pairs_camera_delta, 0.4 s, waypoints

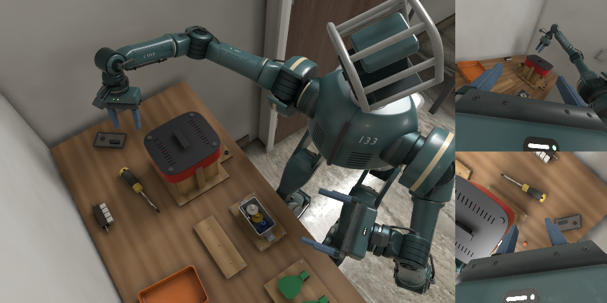R -300 -81 1097, 3 73 68, -99 -6 10, 56. L 199 147 834, -90 -31 31, 40 -86 31, 110. Base. Camera 1090, -4 -52 -85

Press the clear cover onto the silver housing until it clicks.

R: position x=-89 y=+13 z=+140 rotation rx=+1.4 ry=-0.8 rz=-0.3 | L: position x=+0 y=+0 z=+0 | base forward=+0 left=+0 turn_left=+0.0
